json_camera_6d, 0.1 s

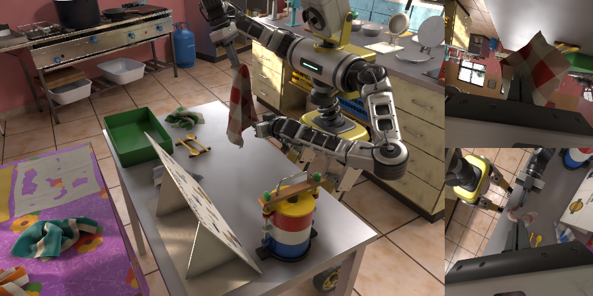R 44 -289 1122, 37 84 39, -39 52 -76, 2. L 122 -87 1210, -44 -16 88, -88 29 -38, 2. Base. Camera 757, -4 -83 -56
{"right": {"position": [0.044, -0.289, 1.122], "rotation": [0.840, -0.131, -0.526, -0.392, 0.524, -0.756], "gripper": 0.002}, "left": {"position": [0.122, -0.087, 1.210], "rotation": [0.197, 0.943, 0.268, -0.877, 0.291, -0.382], "gripper": 0.002}, "base": [0.000, 0.000, 0.000]}

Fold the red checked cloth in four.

{"right": {"position": [0.044, -0.289, 1.122], "rotation": [0.840, -0.130, -0.528, -0.394, 0.524, -0.755], "gripper": 0.001}, "left": {"position": [0.123, -0.087, 1.210], "rotation": [0.196, 0.943, 0.268, -0.877, 0.291, -0.382], "gripper": 0.000}, "base": [0.000, 0.000, 0.000]}
